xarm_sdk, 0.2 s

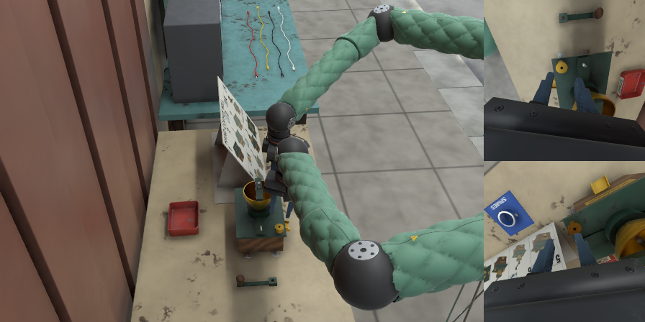R 779 -291 174, 7 -1 -100, 13 99 0, 36. L 755 -89 195, 12 2 -99, 97 -20 11, 36. Camera 748 927 1220, 8 -77 -64, -100 -9 -3
right.set_servo_cartesian([778.6, -290.5, 174.4, -179.8, 4.3, 172.4])
right.set_gripper_position(281)
left.set_servo_cartesian([754.7, -89.3, 195.3, 173.5, -2.4, 78.6])
left.set_gripper_position(281)

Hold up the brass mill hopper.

right.set_servo_cartesian([777.6, -308.3, 183.7, -182.8, 6.8, 146.1])
left.set_servo_cartesian([756.3, -96.8, 220.7, 168.5, -5.9, 72.0])
